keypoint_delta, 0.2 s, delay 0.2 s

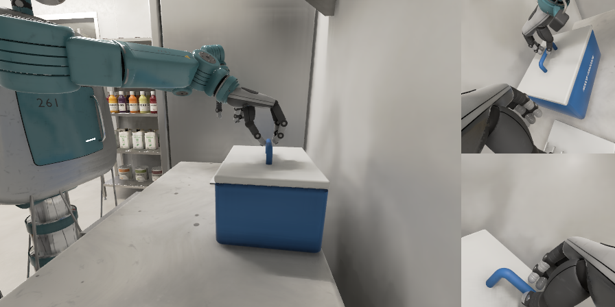R 93 92 512, 30 95 -2, 94 -30 -14, 14, tips 15 30 124, 21 59 125, 4 60 125. L -9 57 743, -8 99 7, -76 -10 64, 60, tips 15 -9 125, 21 -85 126, 4 -84 125. Base. Camera 292, 0 24 97, 100 0 0

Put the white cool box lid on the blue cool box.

R486451482454510504515500502t500486500i500516500m500516500 L500500500497500503504500497t500501500m500500500
